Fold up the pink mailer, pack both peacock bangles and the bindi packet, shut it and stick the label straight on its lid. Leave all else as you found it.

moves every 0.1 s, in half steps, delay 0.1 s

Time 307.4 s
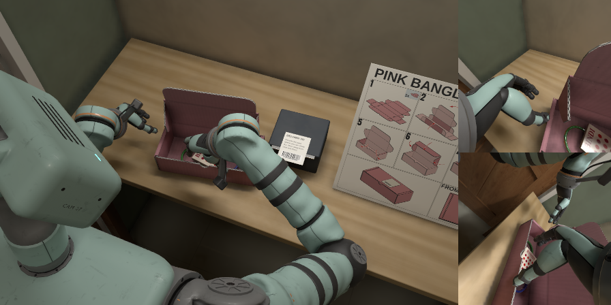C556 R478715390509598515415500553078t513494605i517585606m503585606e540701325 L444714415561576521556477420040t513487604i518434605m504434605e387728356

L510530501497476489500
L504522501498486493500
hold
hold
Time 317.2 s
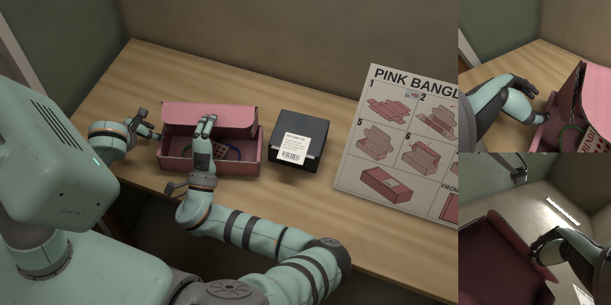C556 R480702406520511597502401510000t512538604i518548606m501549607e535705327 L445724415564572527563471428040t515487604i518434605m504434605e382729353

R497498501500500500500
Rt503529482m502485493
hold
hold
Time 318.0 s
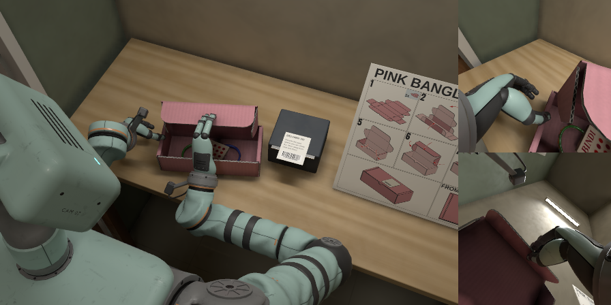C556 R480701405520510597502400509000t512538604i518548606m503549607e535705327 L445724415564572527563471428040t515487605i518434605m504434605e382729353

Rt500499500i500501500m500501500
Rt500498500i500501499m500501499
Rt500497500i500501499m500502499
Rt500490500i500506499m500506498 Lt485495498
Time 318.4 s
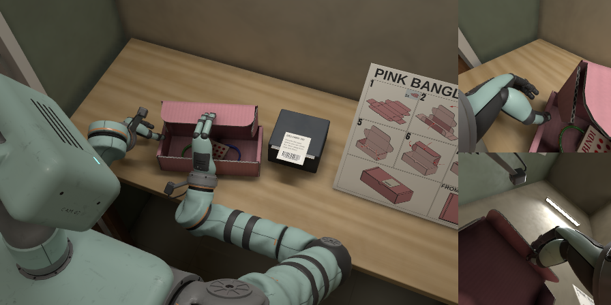C556 R480701406520510597502400510004t512536604i518552606m502553608e535705327 L445724415564572527563471428041t515488605i518434605m504434605e382729353

Rt500484501i499512499m501509497
Rt500481501i499518498m501512497
Rt500480500i499522497m502518496
Rt500480500i500519499m502520497 Lt485494498
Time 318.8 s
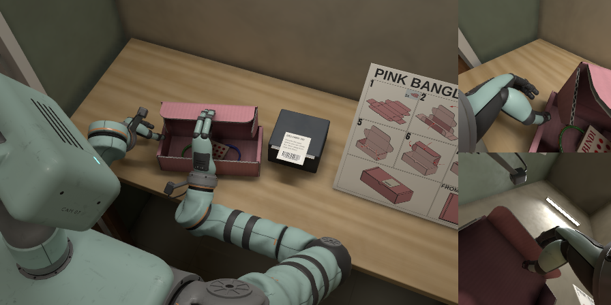C556 R479702406520510597502401510036t512519605i518568605m503566605e535705327 L445724416564572527563471428041t515488605i518434605m504434605e382729353

Rt500482500i500512501m502522497
Ri500503502m501516498
Ri500498501m499502502
Rm498493503
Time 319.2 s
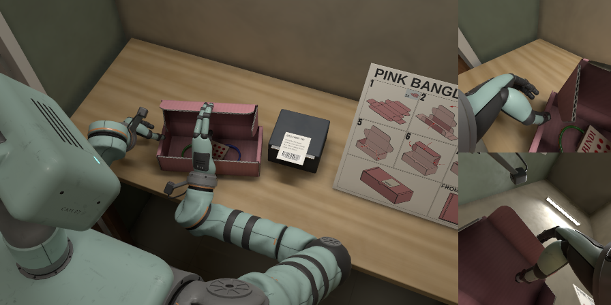C556 R479702406520511597503401510075t512499605i518583605m505589602e535705327 L445724415564572527563471428040t515487605i518434605m504434605e382729353

Ri500497500
R497496495489496501500i500497501
R489492482474490502500m500498501
R489488477469488504500
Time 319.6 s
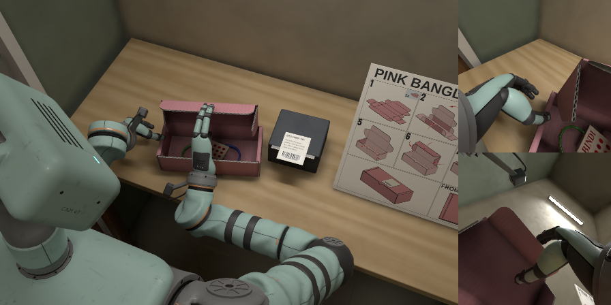C556 R479701405518517597503401517071t512498605i517581605m503582605e536705326 L445724416564572527563471428040t515488605i518434605m504434605e382729353

R492482485469490504500
R496476492468490502500e525470506 Lt485494498
R497476497468492502500i500501500e522466510
R497476497468492502500i500501499e516472508
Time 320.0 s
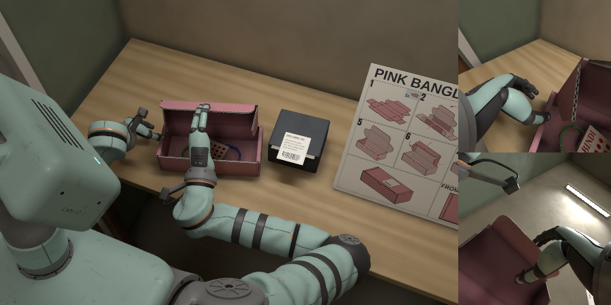C556 R477698401509544589503410544070t512498605i517580606m503581605e543698326 L445724415564572527563471428040t515487604i518434605m504434605e382729353

R497476497467492504500e514472509
R497478497465492503500e513472513
R496476499468492502500e509470516 Lt485493498
R497476501468492502500e509468518
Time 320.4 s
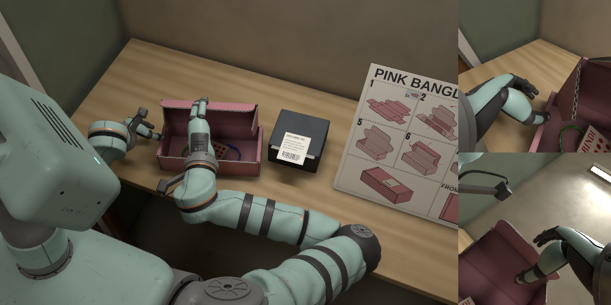C556 R476694400503563578501422563070t512498605i518580605m503581605e545693328 L445724415564572527563471428040t515487604i518434605m504434605e382729353

R500476506466492501500e509460522
R502476513466492499500e508452526
R501476522467492497500e508444528
R502476526467490497500
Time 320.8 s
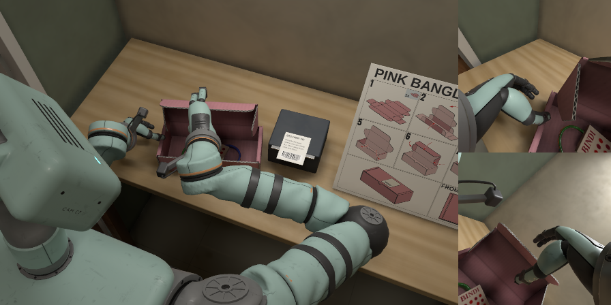C556 R477690402499580560497440580070t512498605i518580605m503581605e547684332 L445724415564572527563471428040t514487604i518434605m504434605e382729353

R501476528466490499500
R503476528466490499500
R502478530467490497500
R498484537467494497500
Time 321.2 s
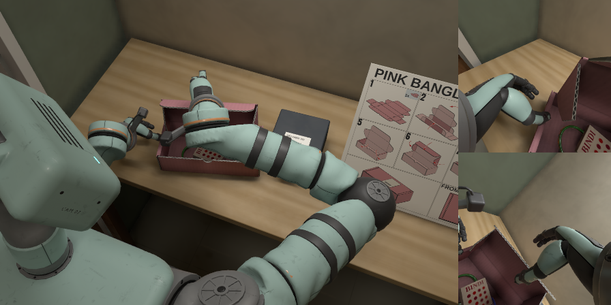C556 R477685408497594534488466593070t512498605i518580605m503581605e547668340 L445724415564572527563471428040t514487604i518434605m504434605e382729352

R490496547467496497500
R485506556465498497500
R483512562466500495500
R488510549476500496500
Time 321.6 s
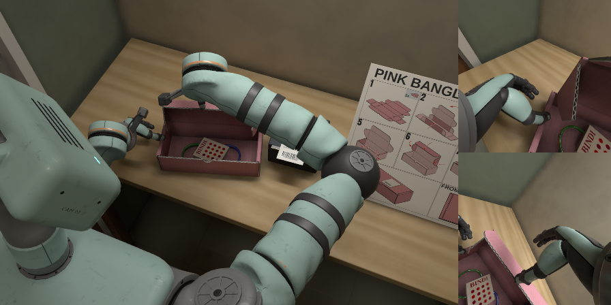C556 R475686418498599511486489598070t512498605i518580605m503581605e541661347 L445724415564572527563471428040t515487604i518434605m504434605e382729352

R494504523490500499500 Lt485493498
hold
hold
Lt485492498
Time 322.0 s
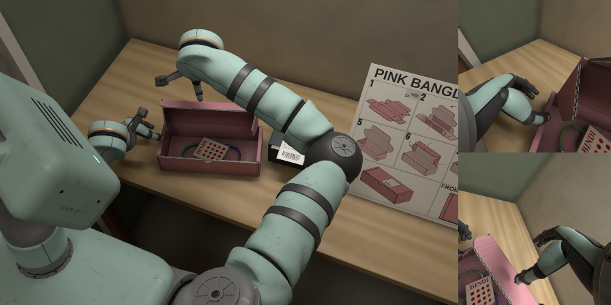C556 R474687422500600503486497599070t512498605i518580605m503581605e535659352 L445724415564572527563471428040t514487604i518434605m504434605e382729352

hold
R498500499
hold
R500500500
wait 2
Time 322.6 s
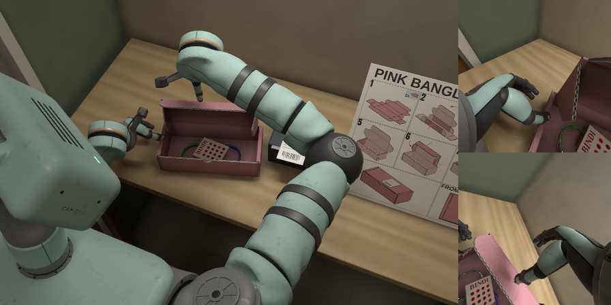C556 R474687422500600504486496599070t512498605i518580605m503581605e535659352 L445724415564572527563471428040t515487605i518434605m504434605e382729352

R496500499492494499500t500502500i500496500m500498500
R495502496484488497500t500507500i500490500m500492500
R495502496482484496500t500511500i500488500m500488500
R497502497484486497500t500511500i500494500m500490500
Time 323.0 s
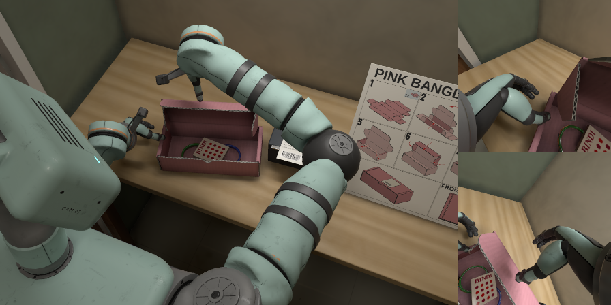C556 R474688421501600494478506597056t512504605i517572605m503574606e533658353 L445724415564572527563471428040t515487605i518434605m504434605e382729352

R496500499490492499500t500503500i500496501m500495500
Rt500503500m500498500
Ri500497500
R501500498t501510499i500493499m500496499
